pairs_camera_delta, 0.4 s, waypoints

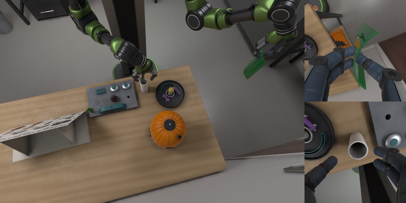R -42 -128 908, -3 36 93, -100 -1 -2, 60, tips 0 -39 146, 12 38 146, -12 38 147. L 488 -212 742, -5 34 94, 96 29 -5, 0, tips 0 7 146, 12 -7 147, -12 -7 146. Base. Camera 959, 1 -36 -93

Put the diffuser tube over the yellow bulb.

R: position x=-7 y=+20 z=+58 rotation rx=+0.3 ry=-0.7 rz=-0.2 grip=-1 thumb thumb_x=+0 thumb_y=+0 thumb_z=+0 index index_x=+0 index_y=+0 index_z=+0 middle middle_x=+0 middle_y=+0 middle_z=+0 | L: position x=+0 y=+0 z=+0 thumb thumb_x=+0 thumb_y=-7 thumb_z=-3 index index_x=+0 index_y=+6 index_z=-2 middle middle_x=+0 middle_y=+7 middle_z=-3 | base forward=+0 left=+0 turn_left=+0.0
